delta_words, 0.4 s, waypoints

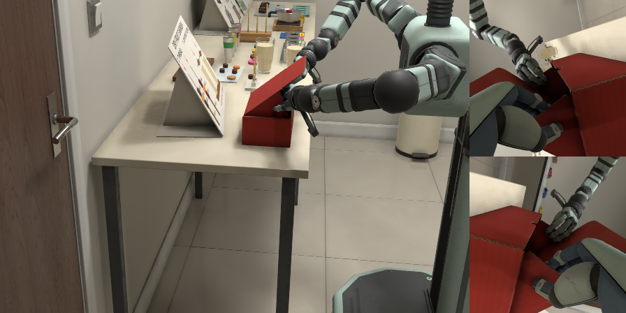R 148 589 1835, -81 51 -29, 17 -27 -95, 0, tips 13 36 102, 17 48 104, 3 48 104, -11 47 102. L 123 589 1646, -69 54 48, -44 22 -87, 0, tips 13 -36 102, 18 -48 104, 4 -48 103, -10 -56 101. Base. Camera 702, 0 41 91, 100 -1 0

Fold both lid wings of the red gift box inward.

R right 1 tipaway 0 open 3t500498500i500502500m500502500r500503500 L right 2 cw 1 open 4t500502500i499497500m500498500r500497500 B500500500
